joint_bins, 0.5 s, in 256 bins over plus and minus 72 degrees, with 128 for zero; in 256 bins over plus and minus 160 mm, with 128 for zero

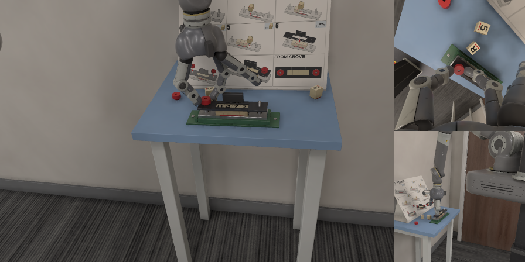R joints 15 57 -5 105 6 22 11, 543 -162 71, 0 0 -100, 72 -70 0, 22, tips 0 -24 176, 30 126 156, 0 21 178, -30 126 156. Torso joints 921. Base. Camera -114 -489 477, 72 40 -57, 42 -90 -11

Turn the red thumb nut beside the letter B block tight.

112 131 109 128 169 135 201 11 128 130 129 128 128 128 128 130 128 128 128 128 128 128 128 128
